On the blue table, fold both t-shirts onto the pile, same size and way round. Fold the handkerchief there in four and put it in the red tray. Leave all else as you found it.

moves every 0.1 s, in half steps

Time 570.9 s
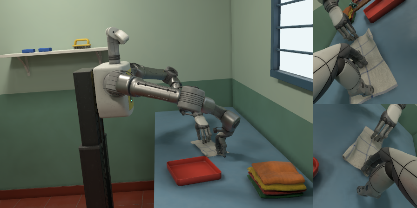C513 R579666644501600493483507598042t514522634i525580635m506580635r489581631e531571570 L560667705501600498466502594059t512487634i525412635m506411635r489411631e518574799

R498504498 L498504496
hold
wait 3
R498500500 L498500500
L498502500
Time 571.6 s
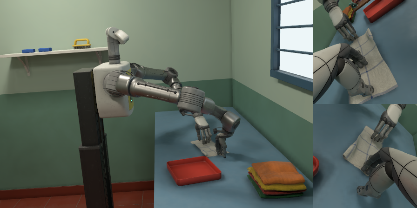C513 R579667644501600493483507598042t514522634i525580635m506580635r489581631e531572570 L560667705501600498466502594059t512487634i525412635m506411635r489411631e518575799

R498500500
L498502500
R498500500
R500500500 L498502500
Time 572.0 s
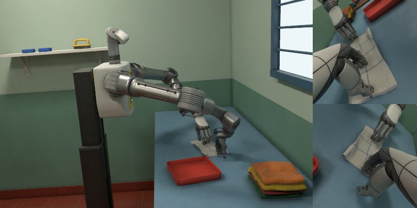C513 R579667644501600493483507598042t514522634i525580635m506580635r489581631e531572570 L560668705501600498466502594059t512487634i525412635m506411635r489411631e518576799

R504500500
R506500502 L498502500
R508500502
R510500503
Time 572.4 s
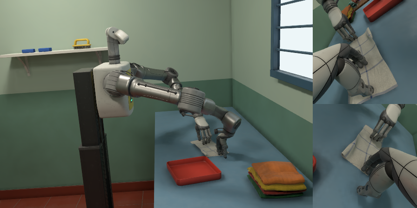C513 R580668644501600493483507598042t514522634i525580635m506580635r489581631e531573571 L560668705501600498466502594059t512487634i525412635m506411635r489411631e518576799

R510500503 Lt500500499
R510500503
R512500503 L498500500
R512500503
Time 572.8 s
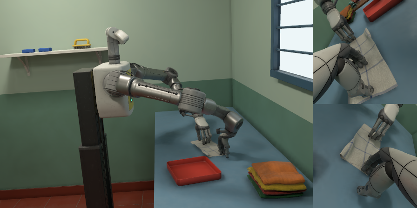C513 R583668645501600493483507598042t514522634i525579635m506580635r489581631e532574573 L560668705501600498466502594059t512487633i525412635m506411635r489411631e518576799

R510500501 L498500500
R510500501 L498502500
R510500503 Lt500500501
R510502503
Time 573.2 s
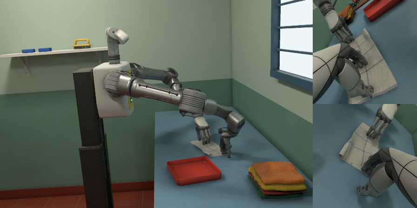C513 R585668645501600493483507598042t514522634i525579635m506580635r489581631e533575575 L560668705501600498466502594059t512487633i525412635m506411635r489411631e518576799

R510502503 L498500500
R512502501
R512500501 L498502500
R508500502m500500501
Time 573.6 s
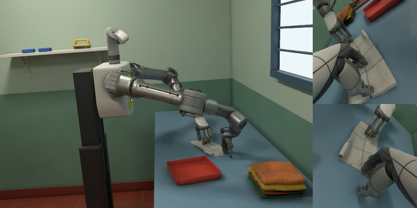C513 R588668646501600494483507598041t514522634i525579635m506580635r489581631e534576577 L560668705501600498466502594059t512487634i525412635m506411635r489411631e518576799

hold
Ri499501501
hold
Rm500501500
R498502498i500501500 L498498500
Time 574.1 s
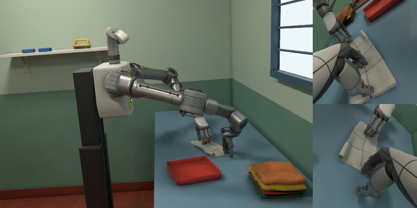C513 R588668646501600494483507598041t514522634i524579636m506579636r489581631e534576578 L560668705501600498466502594059t512487634i525412635m506411635r489411631e518576799

Rm500501500 L498492498
L498484496
L498474494
Ri500502500 L497474490502500500500
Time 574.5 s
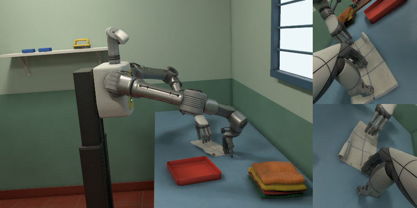C513 R589668646501600494483507598041t514522634i524579636m506579635r489581631e534576578 L560665704501600498466502594059t512487634i525412635m506411635r489411631e518574799

L497482486
L499490480504500502500
L500494474
Ri501501501 L500494468504500500500
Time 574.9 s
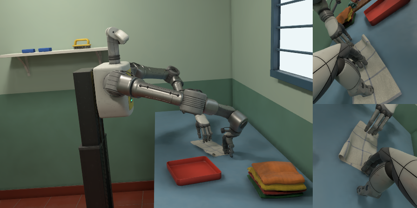C513 R589668646501600494483507598042t514522634i525580635m506580635r489581631e534576578 L560663700500600500466500594059t512487634i525412635m506411635r489411631e521573796

L498496466504500500500
L500496462504500502500
Ri500501500 L500498460504500502500
L501496456504500500500
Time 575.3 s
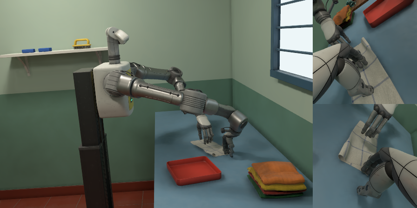C513 R589668646501600494483507598042t514522634i525579636m506580636r489581631e534576578 L561662692498600503466496594059t512487634i525412635m506411635r489411631e526574790

L501496456504500500500
L501498456504500500500
L501498456504500500500
L501498456504500500500
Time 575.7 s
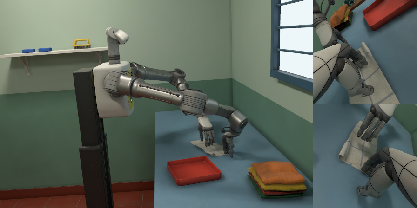C513 R589668646501600494483507598042t514522634i525580636m506580636r489581631e534576578 L561662682498600506466493594059t512487634i525412635m506411635r489411631e530576782

L501496458504500500500
L498500460
L498504460
Ri500501500 L498510468500500500500
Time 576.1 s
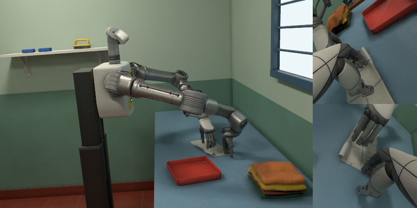C513 R589668646501600494483506598042t514522634i525580636m506580636r489581631e534576578 L562663674497600508466491594059t512487634i525412635m506411635r489411631e534578774

Rm500500499 L499512482
L498516494
L498516498e502506492
Ri500501500 L498510500
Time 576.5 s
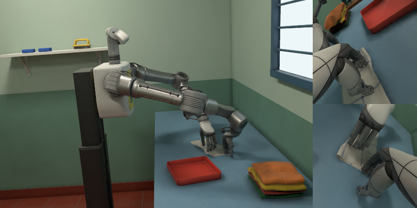C513 R589668646501600494483506598042t514522634i525580635m506580635r489581631e534576578 L562666672497600508466491594059t512487634i525412635m506411635r489411631e535581771

Rm500500501 L500502502
L498500502
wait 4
L498500502
Ri501500500
Li500499500
hold
hold
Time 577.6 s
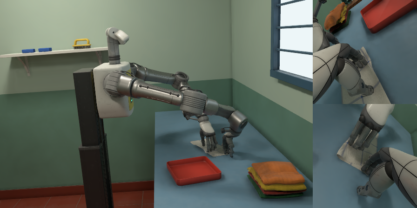C513 R589668646501600494483507598042t514522634i526580635m506580635r489581631e534576577 L562667673497600508466492594060t512487634i525411635m506411635r489411631e535581772

hold
Ri499500500 L498500500
L498502500
hold
L498502502
L498502502
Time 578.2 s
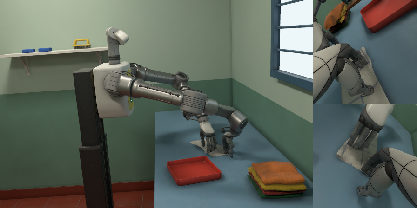C513 R589668646501600494483507598042t514522634i525580635m506580635r489581631e534576577 L562667673497600508466492594060t512487634i525411635m506411635r489411631e534581772

L496502500
L494502498i500501500
Ri500500501 L490502497
L488500495
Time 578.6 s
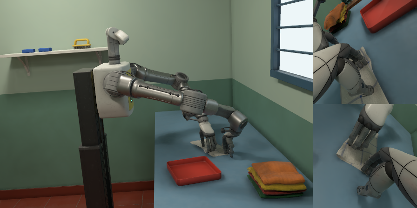C513 R589668646501600494483507598042t514522634i525580635m506579635r489581631e534576577 L561667672497600508466492594059t512487634i525411635m506412635r489411631e534582772

Rm500501500 L488500495
L488502495
L488502497
L486504497
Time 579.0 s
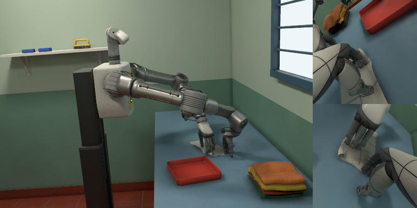C513 R589668646501600494483506598042t514522634i525579636m506580635r489581631e534576577 L559667671498600508466492594059t512487634i524412635m506411635r489411631e534583772

Rm500499500 L486504495
L486502495
Ri500500499 L486502495i501499501
L486504495
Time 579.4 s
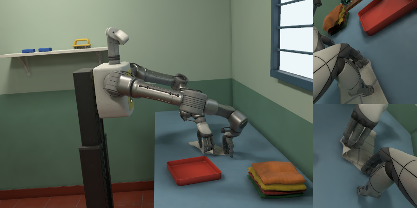C513 R589668646501600494483506598042t514522634i525580636m506580635r489581631e534576577 L557667670498600508466492594059t512487634i524412635m506411635r489411631e533585772

L486504495
L486504497
L488504497
Li502500500
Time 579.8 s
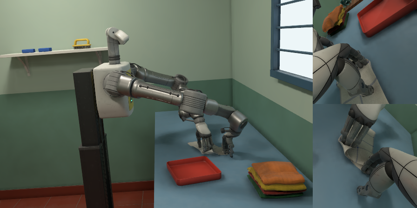C513 R588668646501600494483507598041t514522634i525579635m506579635r489581631e534577578 L556667670498600507466492594060t512487634i524411636m506411635r489411631e533586772

hold
Ri500500501
Rm500501501
R498498498 L494500500i502499500
R498494498 L494496500
R500486498498500498500m500500499 L496488500502500502500i501499499
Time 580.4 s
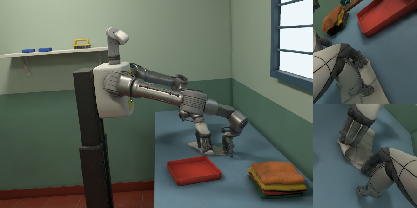C513 R589668646501600493483507598042t514522634i525580636m507580636r489581631e534576577 L555667669497600508466492594060t512487634i526411636m506411635r489411631e533585771

R500478500 L498478502502500502500
R498472502t500497500i500503500m500502500r500502500 L498472504t499504500i499497500m500496500r500496500
R496470502t499494500i500506500m500506501r500506500 L496472504498498500500i499496500m500495500r500495500
R498468506502500500500t499491500i500509500m500509501r500509500 L496472506496494498500
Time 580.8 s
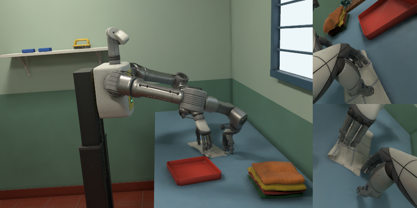C513 R589663646502600493483507598046t513520634i525582636m507582636r489583631e534573576 L555662670496600508465491593065t512490634i526408635m506408635r489408631e534582772

R497468510504500502500t498489500i500511500m500511500r500511500 L494472508496492498500t500502500i499498500
R497470518504500502500r500508500e506488508 L491474512494492498500
R499470522504500500500m500505499r500505500 L489478513494494498500
R498474526 L487480513494494498500
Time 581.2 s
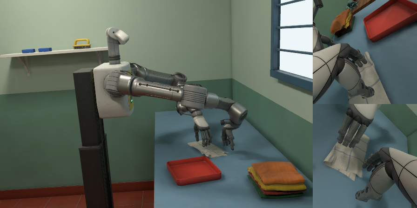C513 R589656649501600496483505598067t512509634i525593636m507593636r489593632e534570576 L554657672498600504460496592069t512491634i525406635m506407635r489406631e531582778

R496478526504500500500 L487482513496494498500
R497482522 L489488511496496498500
R497486516 L492492508498496500500
R497492510 L494494506498498500500
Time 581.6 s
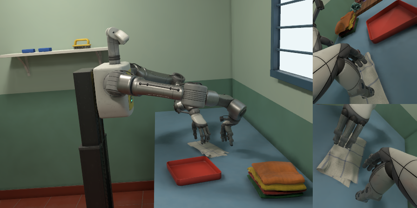C513 R589653654501600497483503598068t512509634i525593636m507594635r489594632e535569577 L552654674499600501457499590069t512491634i525406635m506407635r489406631e529583782

R498496504
L498498500500500500500
hold
hold
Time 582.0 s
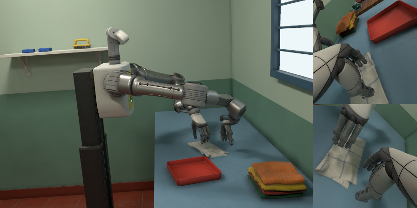C513 R589652654501600497483503598068t512509634i525593636m507594635r489594632e535568577 L552654674499600501456499590069t512491634i525406635m506407635r489406631e528583782

R498498506t500498499i500503499m500502500r500502500 L496500500t500502499i500498500m500498500r500498500
R495498512502498500500
R495498520502496500500t500498500i500502500 L496500500500502498500t500502500
R494500526
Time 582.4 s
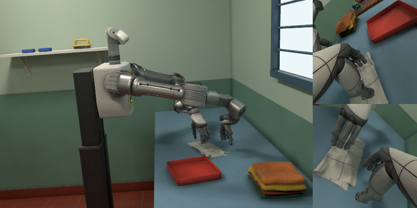C513 R588652657501600498481502598072t511507634i525596635m507595635r489596632e536569579 L551654674500600501457499590072t511493633i525405635m506405635r489404631e528584782

R494500532500496500500 L496498498500502496500
R492498534502494500500e512502529 L496498498
R490498533502494500500e510504527 L496500500498502496500
R488500533502494500500e508508527 L496500500498502496500
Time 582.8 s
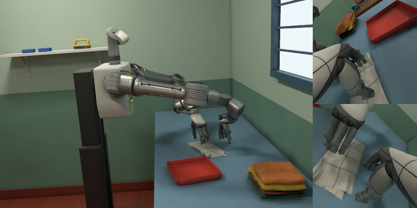C513 R587653664500600499478501598073t511506634i525596636m507595635r489596632e538569583 L551654674502600500458500591073t511494634i525404635m506405635r489404631e528585782

R486500533 L496500500500502496500
R484500531502496500500 L496500498500502496500
R484502531502494500500
R484502529502494500500 L498500498500502498500
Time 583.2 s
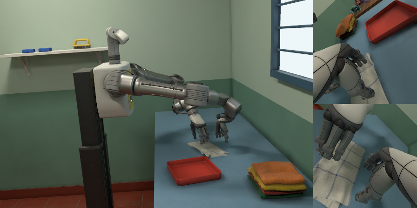C513 R584653670500600500474500597073t511506634i525595636m507595635r489596632e539571587 L551655674504600500459502591073t511494634i525404635m506405635r489404631e527586782

R482502531500494500500 L498500498500502498500
R480502531500496500500
R476502531502496500500 L498500500
R472502530502494500500 L498502500
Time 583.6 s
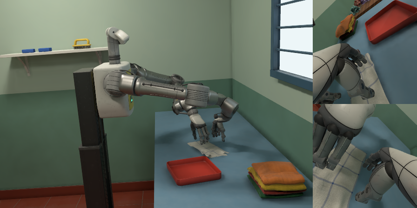C513 R581654677500600501471499596073t511506634i525595636m507595635r489596632e540572590 L551655673505600500460502592073t511494634i525404635m506405635r489404631e527586782

R470504528502494500500 L498504498
R473506522502496500500e503502512 L498504498
R477508515502496500500 L500506500
R482512507 L502510500
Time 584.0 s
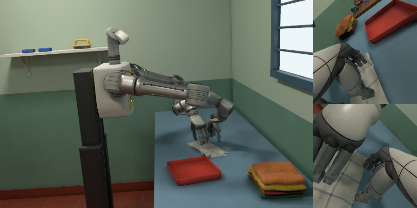C513 R575656682500600502467498594073t511506634i525595636m507595635r489596632e540572592 L551656673505600500460502592073t511494634i525404635m506405635r489404631e527587782

R486524501 L504522500
R490530497 L506532502
R494530498 L504532502
R496526498 L500526500
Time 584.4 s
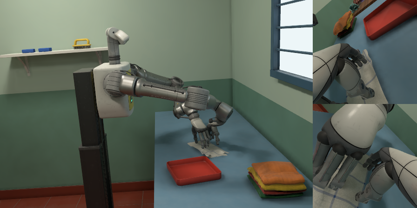C513 R573662682499600502467498594073t511506634i525595636m507595635r489596632e539576593 L553662674505600500460502592073t511494634i525404635m506405635r489404631e526591781

R496518500 L498518498
R498512498 L498512500
R498506498 L498506500
hold
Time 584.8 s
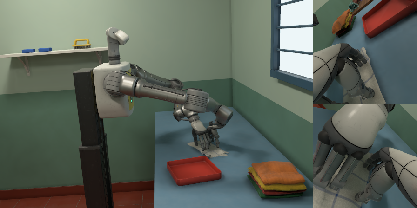C513 R573665682499600502467498594073t511506634i525595636m507595635r489596632e539579593 L553665674505600500460502592073t511494634i525404635m506405635r489404631e525593781

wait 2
R498500500 L498500502
hold
R496502500 L496504502500502498500
R496504500500502500500 L496504502
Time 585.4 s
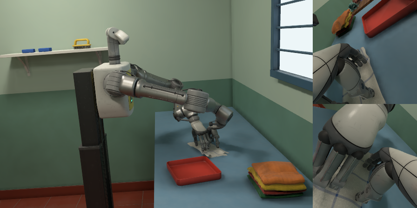C513 R573666682499600502467498594073t511506634i525595636m507595635r489596632e539579593 L553666674506600500460502592073t511494634i525404635m506405635r489404631e525593781

R498506500 L498506502500502500500e504494498
R498506502 L498504502500502500500
L498504502
R498502500
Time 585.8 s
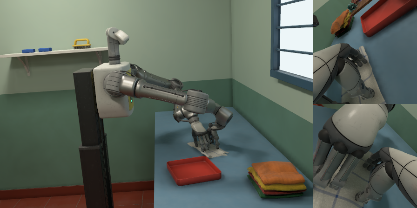C513 R573667682499600502468498595073t511506634i525595636m507595635r489596632e539580594 L552667675506600500462502592073t511494634i525404635m506405635r489404631e525593781

hold
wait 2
L498500500
R498500500 L498502500
R498502500 L498504500
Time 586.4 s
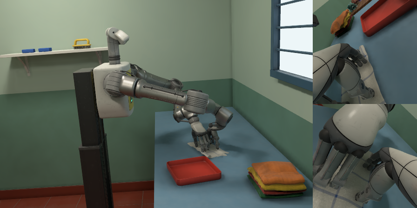C513 R573668682499600502468498595073t511506634i525595636m507595635r489596632e539580594 L552668675506600500462502592073t511494634i525404635m506405635r489404631e525593782

L498504498
L498504500
R498500498 L498502500
R498502498 L498502500
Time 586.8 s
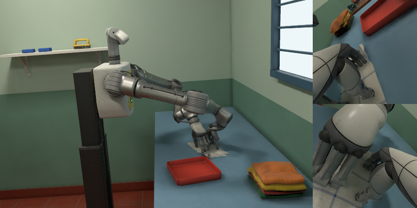C513 R573668682499600502468498595073t511507634i525595636m507595635r489596632e539581594 L552668675506600500462502592073t511494634i525404635m506405635r489404631e525594781

R498502500
hold
R498502500 L498504500
Rt500502500i500498500m500498501r500498500 Li500501500r500502500
R498504498t500504500i500499500m500499500r500495500 Lt500495500i500504500m500502500r500506500
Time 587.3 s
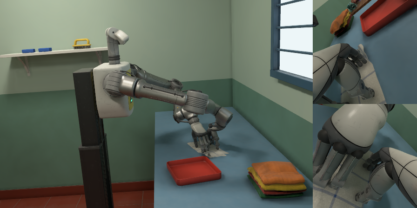C513 R573668682500600502468498595072t511506634i525595636m507595635r489595632e539581595 L552668675506600500462502592073t511494634i524405635m506405635r489405631e525594781

Rt500509500i499496500m500497500 Lt500491500i500506500m500503500
Rt500510500r500496500 Lt500491500
R498502500t500510500i500496500m500497500 Lt500490500i500505500m500503500r500503500
Rt500509500i500497500m500497500r500497500 Lt500491500i500505500m500503500r500504500
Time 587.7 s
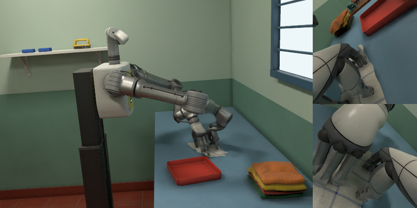C513 R573668682500600501468499595063t512512634i525591636m507592635r489590632e539581595 L552668675506600500462502592064t512489634i524409635m506408635r489411631e525594781

Rt500508500i500496500m500496500r500496500 Lt500491500i500505500m500504500
Rt500508500i500496500m500495500r500495500 L498502500t500492499i500506500m500504500r500504500
Rt500508500i500496500r500496500 Lt500492499i500505500m500504500r500503500
Rt500508499i500496499m500496499r500496500 Lt500493499i500506500m500504500r500504500
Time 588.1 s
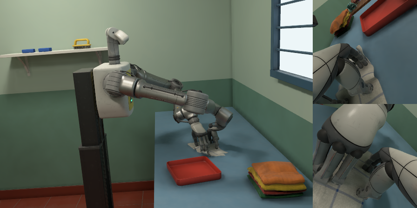C513 R574668682500600501468499595053t513517634i525586636m507587635r489585632e539581595 L552668675506600500462502592051t513481634i524414635m506413635r489415631e525594781

Rt500508499i500496500m500496500r500496500 L500502500t500494500i500505500m500504500r500505500
Rt500506499i500496500m500496500r500495500 L500504500t500496500m500504500r500505500
Rt500503500m500496500r500496500 Lt500498500i500503500r500504500
Rm500497500r500496500 Lt500499500m500502500r500504500
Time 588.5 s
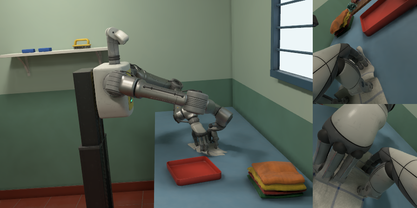C513 R573668682500600502468498595044t514522634i524582636m507582635r489580632e539581595 L552668674506600500462502592045t514479634i524418635m506417635r489421631e525594781

R496504498t500501500 Lr500502500
Rt500499500i500501500m500500501r500501500 Lt500501500i500501500r500498500
Ri501500500r500503500 L498502502t500502500r500495500
Rt500498501r500504500 L498504502i501501500
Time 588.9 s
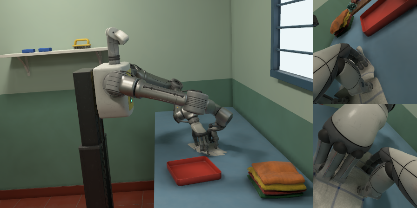C513 R573668682500600502468498595044t514522633i525582636m507581635r489581632e539581594 L552668675506600500462502592045t514479634i524418635m506418635r489419631e525594781

Rt500500501i500499500m500499500r500499500 Lt500499500i500503500m500502500r500499500
Rt500504500i499496500m500498500r500495500 Lt500497500i500502500m500501500r500505500
Rt500508499i499494499m500497499r500494500 Lt500492500i500504500m500502500
Rt500509499m500497499 Lt500492499i500504499
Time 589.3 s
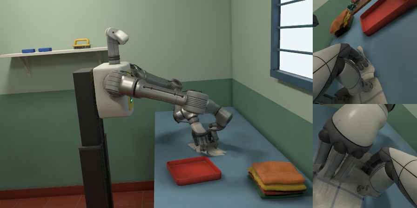C513 R573668682500600502468498595037t514525634i524577635m506579635r489576632e539581594 L552668675506600500462502592041t514477634i525420635m506420635r489423631e525594781

Rt500508499i500496499m500497499r500497500 Lt500492499i500504499m500502499r500502500
Rt500506499m500497500 Lt500493499i500504500m500503500r500502500
Rt500504499i500498500r500497500 Lt500495499r500502500
Rt500504499i500498500m500498500 Lt500496499m500502500r500502500
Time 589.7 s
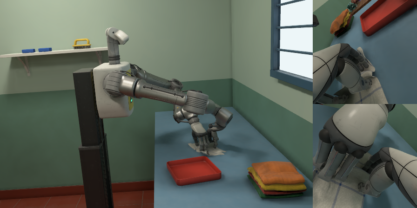C513 R573668682500600502468498595029t515530633i524574635m506576635r489573632e539581594 L552668674506600500462502592031t515470633i525423635m506423635r489425631e525594781

Rt500503500i500498500m500498500 L498506500t500496500i500504500m500502500r500503500
Rt500503500i500498500r500499500 Lt500497500m500502500
R498504500t500503500m500498500r500499500 Lt499497500m500502500
Rt500504500i500498500m500498500r500498500 Lt500497500i500504500m500503500r500502500
Rt500503500m500498500 Lt500497500r500502500
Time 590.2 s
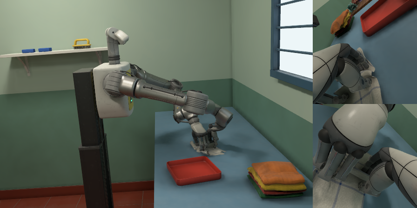C513 R573668682500600502468498595025t516532633i524572635m506574635r489572632e539581594 L552668674506600499462503592026t516467633i525425635m506425635r489428631e524594781

Rt500504500i500498500m500498500r500498500 Lt500497500i500504500m500502500r500502500
Rt500503500m500498500r500498500 Lt500497500i500504500m500502500r500503500
Rt500501500r500498500 Lt499500500
Rt499500500r500498500 Lt499501500r500503500
Rt499499500 Lm500501500
Rt499498501i500501501 Lt499502501i500502500
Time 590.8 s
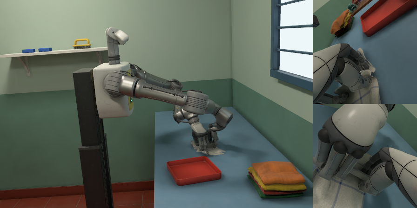C513 R573668682500600502468498595022t516533633i524571635m506572635r489568632e539581595 L552668674506600499462503592022t516467633i525428635m506429635r489433631e524594781

Li500501500
Rt500501500i500499500m500499500
Rt500504499i500497499m500498500r500499500 Lt499502500r500498500
R498504500t500506499i500496499m500497500 L498506502i500503500m500502500r500497500
Rt500506499 Lt500498500m500501500r500501500
R496502500t500506499i500498500m500498500r500499500 L498504504t500493499i500505499r500502500
